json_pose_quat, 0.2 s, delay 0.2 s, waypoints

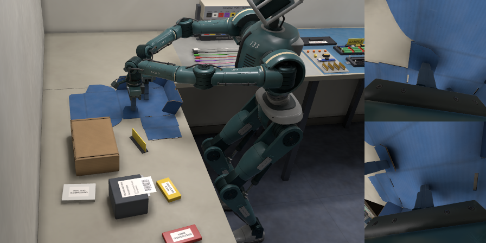R 536 -78 15, -1 45 -89, 6 -89 -45, 0. L 606 22 28, 0 1 -100, 6 -100 -1, 0. Base. Camera 777 1595 1105, -20 -79 -58, -98 18 8
{"right": {"position": [0.536, -0.078, 0.015], "rotation": [0.230, -0.973, -0.031, -0.001], "gripper": 0.000}, "left": {"position": [0.606, 0.022, 0.028], "rotation": [0.004, -1.000, -0.028, 0.000], "gripper": 0.000}, "base": [0.000, 0.000, 0.000]}

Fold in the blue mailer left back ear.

{"right": {"position": [0.536, -0.078, -0.011], "rotation": [0.219, -0.975, -0.030, 0.003]}, "left": {"position": [0.609, 0.010, 0.051], "rotation": [0.003, -0.998, 0.065, 0.001], "gripper": 0.046}}
